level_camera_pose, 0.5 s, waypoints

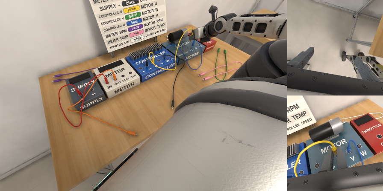R 277 351 656, -24 66 71, 95 0 32, 11. L -487 262 -177, -11 98 17, 83 0 56, 110. Base. Head -43 54. Camera 477, 0 81 58, 100 0 0
R569588414476566571595500532011 L378565206489598517583500556110 B500500500 E500500

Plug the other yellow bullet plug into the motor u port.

R569595414477564573595500531000
